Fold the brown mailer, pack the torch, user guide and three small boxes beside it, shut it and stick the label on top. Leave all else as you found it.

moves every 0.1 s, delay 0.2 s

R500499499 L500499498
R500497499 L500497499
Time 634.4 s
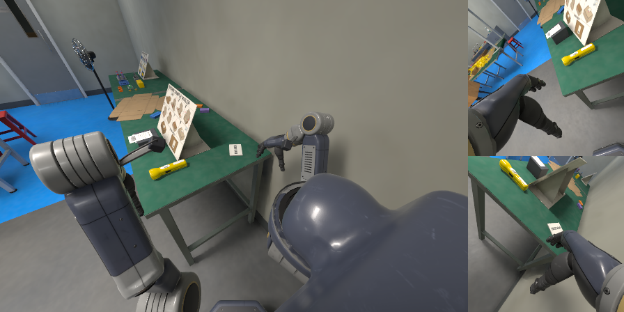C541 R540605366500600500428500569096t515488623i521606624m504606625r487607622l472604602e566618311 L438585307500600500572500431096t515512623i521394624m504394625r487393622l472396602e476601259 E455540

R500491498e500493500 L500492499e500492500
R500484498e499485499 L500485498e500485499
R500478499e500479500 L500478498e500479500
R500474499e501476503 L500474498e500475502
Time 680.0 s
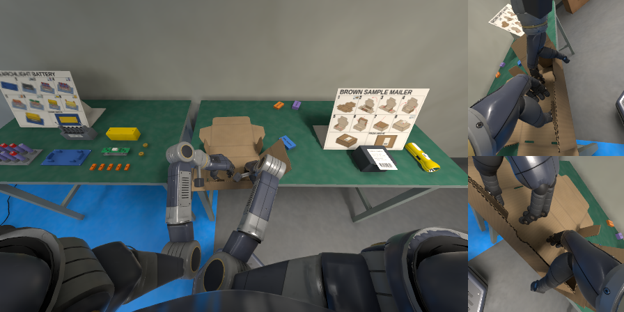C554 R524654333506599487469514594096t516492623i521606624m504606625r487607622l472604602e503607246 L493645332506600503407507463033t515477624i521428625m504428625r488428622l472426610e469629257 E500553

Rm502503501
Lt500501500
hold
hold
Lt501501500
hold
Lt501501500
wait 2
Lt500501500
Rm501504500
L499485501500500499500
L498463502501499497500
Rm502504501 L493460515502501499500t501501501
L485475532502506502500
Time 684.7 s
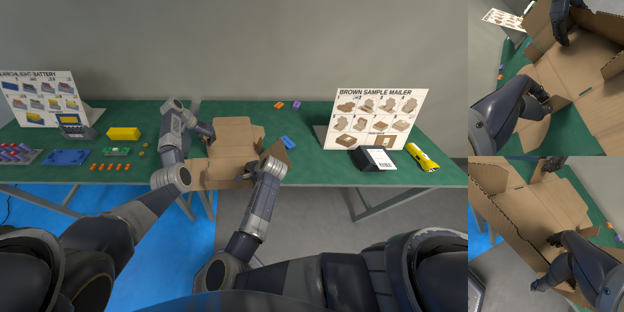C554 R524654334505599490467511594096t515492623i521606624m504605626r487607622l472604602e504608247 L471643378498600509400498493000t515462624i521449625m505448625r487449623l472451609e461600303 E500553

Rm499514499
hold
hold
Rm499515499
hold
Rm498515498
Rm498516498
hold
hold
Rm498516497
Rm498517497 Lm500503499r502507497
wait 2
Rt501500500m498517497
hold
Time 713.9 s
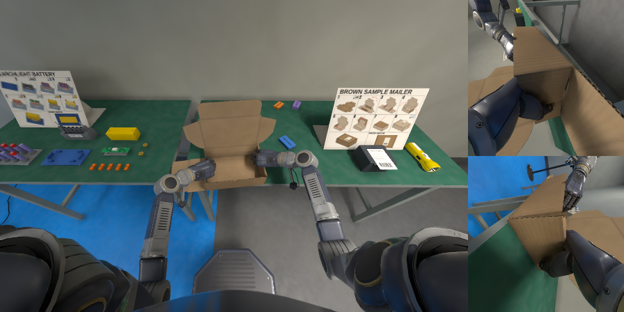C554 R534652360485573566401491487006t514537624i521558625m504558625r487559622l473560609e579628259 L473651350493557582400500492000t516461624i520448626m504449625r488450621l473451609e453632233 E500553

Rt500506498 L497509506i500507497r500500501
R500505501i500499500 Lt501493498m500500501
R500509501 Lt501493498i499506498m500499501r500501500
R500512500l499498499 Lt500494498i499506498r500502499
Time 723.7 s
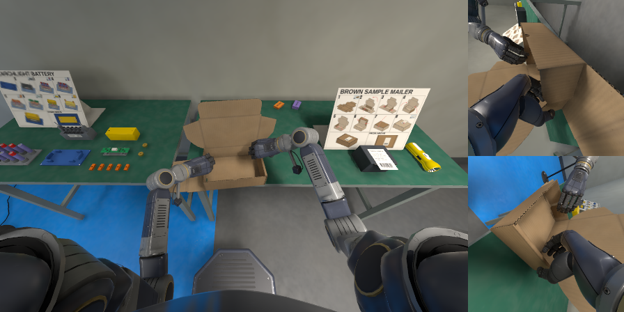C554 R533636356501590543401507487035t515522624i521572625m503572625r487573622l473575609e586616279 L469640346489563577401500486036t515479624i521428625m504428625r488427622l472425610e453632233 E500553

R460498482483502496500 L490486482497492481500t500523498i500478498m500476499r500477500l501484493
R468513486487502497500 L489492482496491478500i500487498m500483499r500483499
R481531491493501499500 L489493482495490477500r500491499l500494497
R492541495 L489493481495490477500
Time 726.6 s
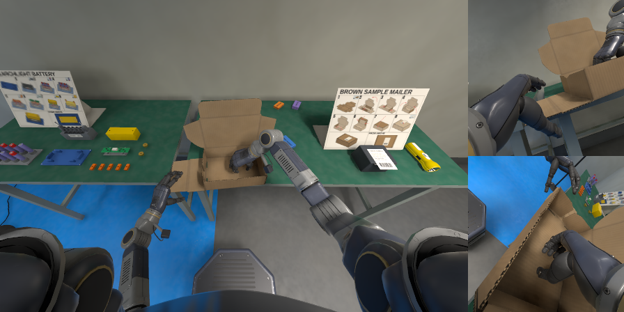C554 R514655348507599515401509487034t515522624i521570625m503572625r487573622l473574609e577617285 L447654324542557571506576436096t515512623i521394624m504394625r487394622l472396602e458624207 E500553

hold
hold
hold
Ri500513502
hold
hold
Ri501513501
hold
Ri501514501
hold
Ri501514501
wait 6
Ri501514502
hold
hold
Ri502515501
hold
hold
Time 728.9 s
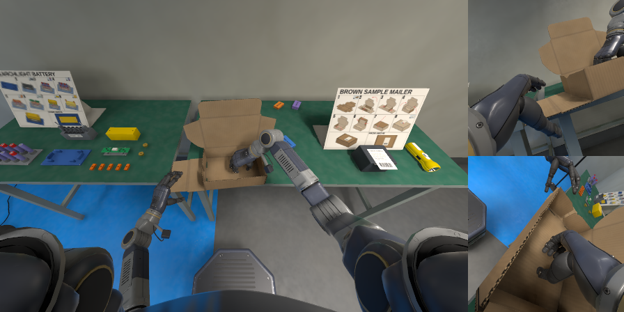C554 R514655348507599515401509487035t515522624i521572625m503572625r487573622l473574609e577617285 L447653324542557571506576436096t515512623i521394624m504394625r487394622l472396602e458624207 E500553

hold
hold
Ri501514502
hold
hold
hold
hold
Ri501515502
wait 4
Ri501515501
hold
hold
hold
Ri501516500
L499500504
L498499517
L497496528
L497487525
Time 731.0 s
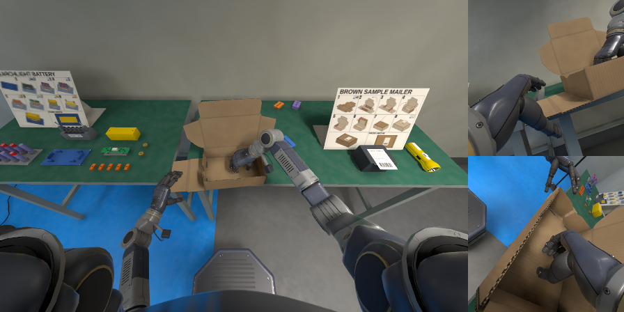C554 R514655348507599515401509487035t515522624i521572625m503572625r487573622l473574609e577617285 L447653325542557571506576436096t515512623i521394624m504394625r487394622l472396602e457625210 E500553

L497477515
Ri501514502 L498465507500500497500t499497501
L500458502501499494500t499495502e495498494
L505457501501498490500t498493502e494496490
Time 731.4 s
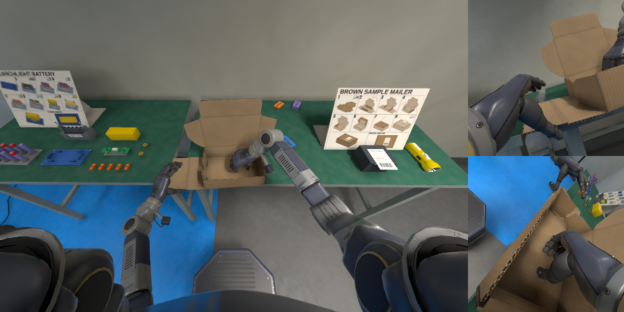C554 R514655348507599516401509487035t515522624i520573625m503572625r487573622l473574609e577617285 L446646334542557571506576435096t516517621i521394624m504394625r487394622l472396602e456627214 E500553

Ri502513502 L512459502501497485500t498492503
L521464504501497482500t498491503
R500509497499499498500i503512502 L527473504501497480500t500494502i500508501m500505500r500505500l500503502
L529488504501498480500t502499500i500515501m500512500r500512500l500509505
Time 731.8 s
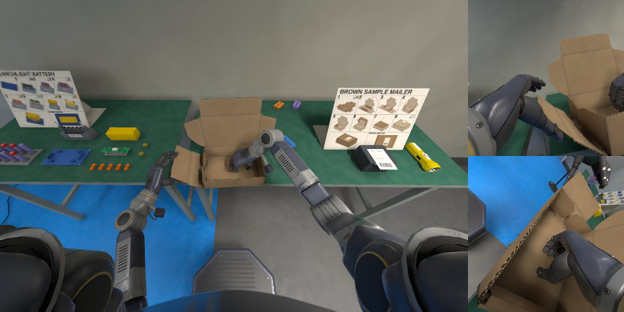C554 R514655348507599516401509488035t515522624i520573625m503572625r487573622l473574609e577617285 L449628335549548573522574436096t514514622i521394624m504394625r487394622l472396602e454625210 E500553

L526503504501500485500i500515501m500512500
L519517505504504498500i500512500m500512500r500511500l501509504
Ri503512501 L511525506507509511500i500505500m500511500r500511500l501509503
L504524507508511517500i500505500m500505500r500505500l500508502
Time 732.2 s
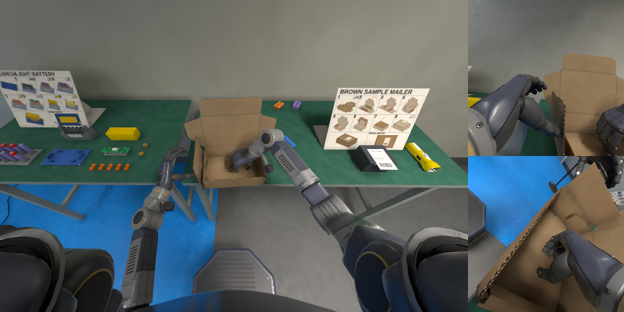C554 R514655348507599516401509487035t515522624i520573626m503572625r487573622l473574609e577616285 L461625337558534574539568438088t514511623i521409625m504406625r487405622l472404607e456625210 E500553

Ri503511501 L500520507508512518500m500505500r500504500
Ri503511501 L495514506508512518500t501487503i500503500m501500500r500503500
R500510496 L491509505507511518500t501472503i500510499m500504499
Ri503511501 L490507505507511518500t501458500i499517498m500508499
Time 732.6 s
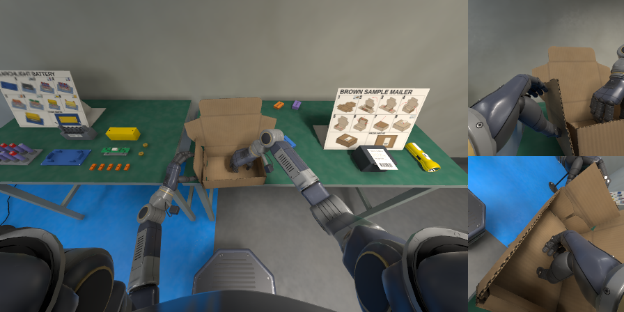C554 R514655348506599516401509487035t515522624i521573626m503572625r487573622l473574609e578616285 L463635340561540568510581443082t515511623i521415625m504414625r488413622l472413609e456630221 E500553

L490506505508512518500t502456494i499521497m500511498
L492504506508512518500t502466491m500511499
Ri503510501 L496502507507511518500t499519500i501482502m500495501
L500500507507511518500i502473503m500491502
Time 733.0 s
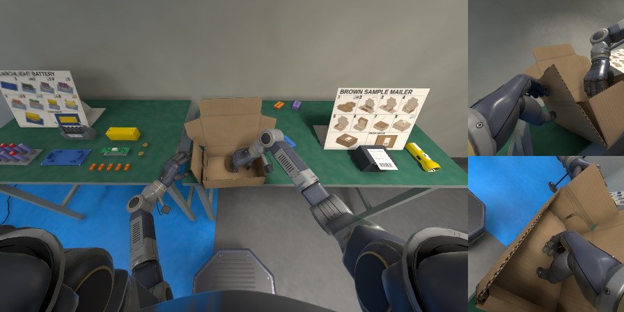C554 R514655348506599516401508487035t515522624i521572625m503572625r487573622l473574609e577617285 L458638342560549563478586454022t516465622i520434623m504423624r488415622l472413609e456632236 E500553

L504497506507511518500i502471501
Ri503510502 L507495506508512518500i501483498
L509494507508512518500
L514493508507511518500i500497499
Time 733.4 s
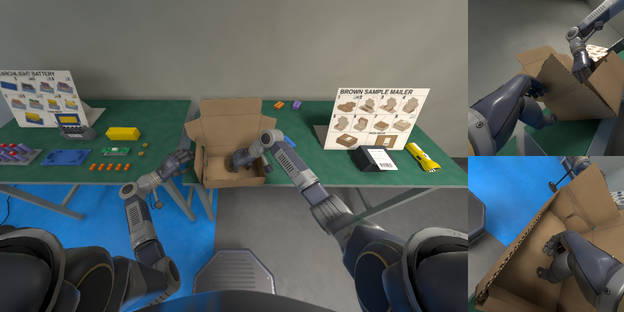C554 R514655348506599516401509487035t515522624i521572625m503572625r487573622l473574609e578617285 L459638344555559559448580469061t515489624i521410625m504416626r488415622l472413609e455632247 E500553

L519493508506510518500i500501500
L526497507503507519500i500502501
L531502507501504520500i501501501
L529508505499502521500i501501501
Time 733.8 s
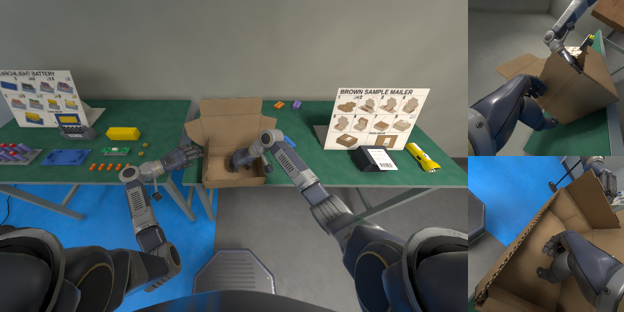C554 R514655348507599516401509487035t515522624i521571625m503572625r487573622l473574609e578617285 L464636348547567557425564486063t515491624i521409624m504416626r488415622l472413609e455631254 E500553

L522511504498501522500i501503501
L513512502497500522500i501504500
L507510501498500520500i501504500
L503506500499500512500i501504500
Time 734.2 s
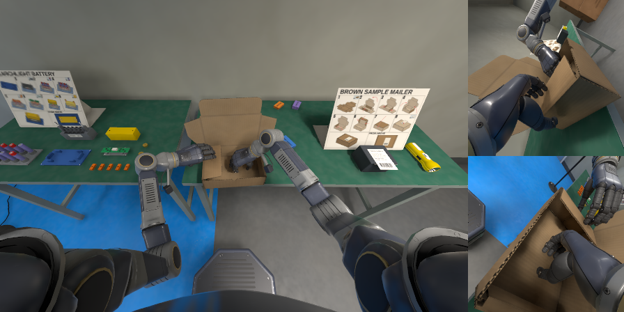C554 R514655348506599516401508487035t515522624i521572626m503572625r487573622l473574609e577617285 L474641350521582553406533487062t515491624i521412626m504416626r488415622l472413609e455631254 E500553

hold
Li500503500
hold
L500502500500500501500t500497500i500505500m500503500r500503500l500503500
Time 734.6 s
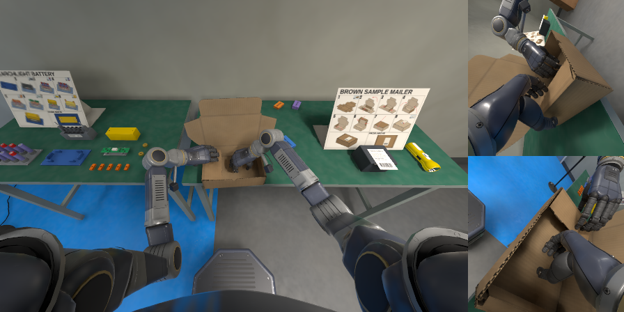C554 R514655348506599516401508487035t515522624i521572626m503572625r487573622l473574609e577617285 L474642350513584552403523487061t515491624i522414625m504416626r488415622l472413609e455631255 E500553

Ri502510501 L500504503499501504500t500494500i500503500m500502499
L499507505499503507500t501485499i499507500m500504499r500505500l500506500
L498508504500503508500t501485499i499507500m500504500r500504500
L498508503501501508500t500495500i500504500m500501500
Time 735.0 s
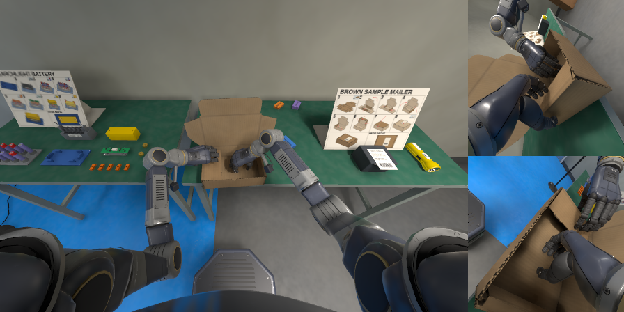C554 R514655348506599516401508487035t515522624i521572626m503572625r487573622l473574609e577617285 L474643351510585552403519488055t515487624i521417625m504418625r488418622l472416609e455630257 E500553

L499508501502500508500t500498500i500506500m500503500r500505500l500504500
L499509500502500508500t500498500i500507500m500503500r500505500l500505500
L498508500501500508500t500497500r500505500
L497506500500500507500t500496500m500503500r500504500l500503500
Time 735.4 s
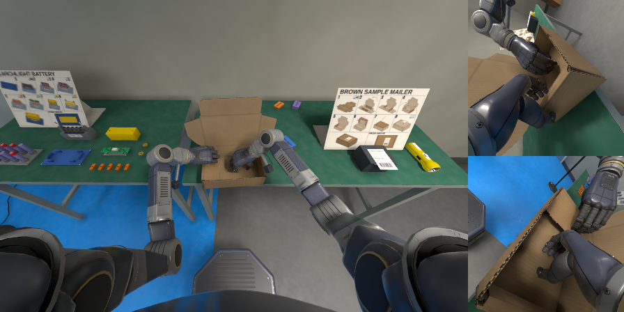C554 R514655348506599516401508487035t515522624i521572625m503572625r487573622l473574609e577617285 L473646352501585553401507490044t515480624i521420625m504421625r488423622l472421609e455631256 E500553

Ri503509501 L497506500500500506500t500496500i500504500m500503500r500504500l500503500
L496506500500500504500t500496500m500503500l500503500
L495506499t500496500i500504500m500503500r500503500l500504500
L495505499t500496499i500505499m500503500r500503500
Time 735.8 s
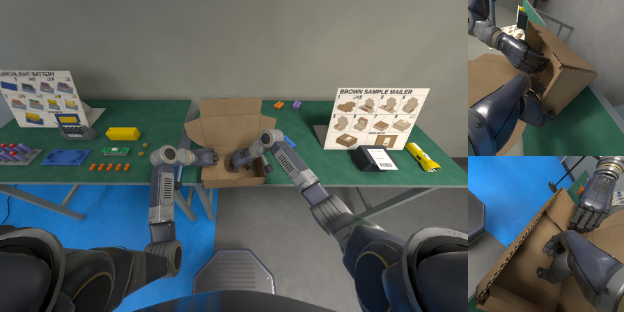C554 R514655348506599516401508487035t515522624i521573625m503572625r487573622l473574609e577617285 L472649352493585553400498491036t515476624i520425625m504425625r488428622l472426609e455631256 E500553

L496504500503499500500t500496499m500504500r500503500l500503500
L496502501506499499500i501505499r500503500l500503500
Ri503508502 L496501501507500498500t500498500
L496501501508500498500t500497500i500505500m500502500
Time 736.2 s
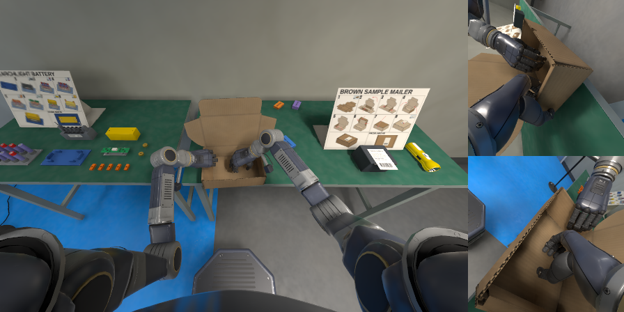C554 R514655348506599516401508487035t515522624i521573625m503572625r487573622l473574609e577617285 L471650352493583555400498490028t516471623i520427625m504429625r488432622l472429609e455631253 E500553

L496501502508500499500t500496499i500506499m500503499r500501500l501501500
L497500502508499498500t500494498i499507499r500502500l501502500
L497500502507499498500t500494498i500508499m500504499
L496501501506500498500t500494499l500502500
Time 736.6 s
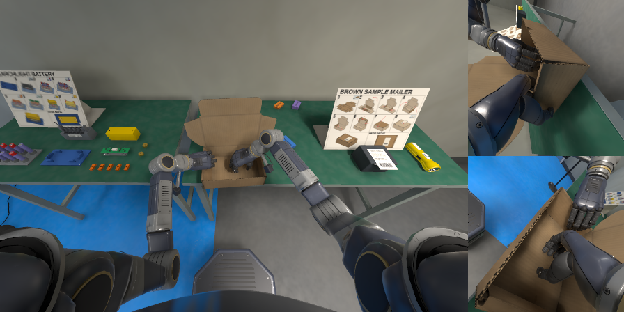C554 R514655348506599516401508487035t515522624i521572626m503572625r487573622l473574609e577617285 L470650353495577564400501491023t516468623i521429625m504431625r488434622l472432609e455632248 E500553

L496504501504500497500i500508499
L496508501502499497500t500493498i499510498m500504499r500501500
Ri502507501 L496511501501499497500t501492498i499511498m500505499r500502500l500501500
L496513501500499498500t502491497r500503499
